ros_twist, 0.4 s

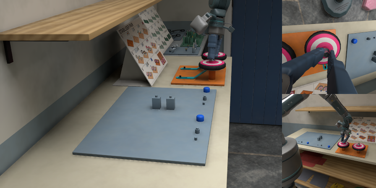R 310 -529 121, 19 18 -97, 66 71 26, 15. Base. Camera 818 1022 536, -10 -93 -34, -99 13 -5

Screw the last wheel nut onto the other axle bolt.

twist: {linear: {x: 0.002, y: -0.016, z: 0.002}, angular: {x: 0.00, y: 0.01, z: -2.05}}
gripper: {position: 0.000}
cmd_vel: {linear: {x: 0.000, y: 0.000}, angular: {z: 0.000}}
